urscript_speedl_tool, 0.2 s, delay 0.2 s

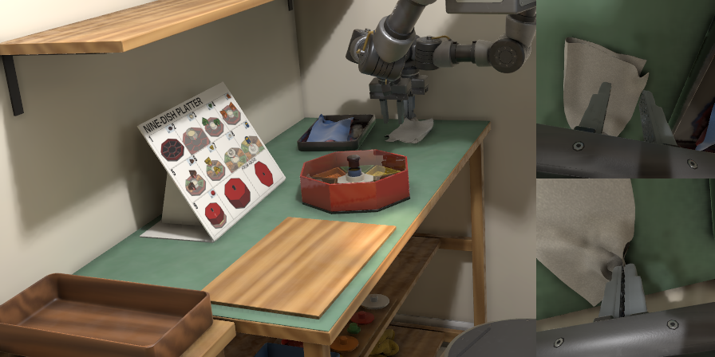R 367 662 2497, -2 100 8, -89 -5 45, 2. L 300 631 2346, 7 98 20, -89 -3 45, 34. Base. Camera 695, -3 31 95, 99 10 0

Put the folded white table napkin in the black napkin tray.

speedl(in_tool([-0.004, 0.012, 0.011, -0.05, 0.00, 0.00]), a=5) # right
rq_move(216) # right
speedl(in_tool([0.006, -0.013, -0.001, 0.00, 0.00, 0.00]), a=5) # left
rq_move(177) # left
set_base([0.000, 0.000, 0.00])
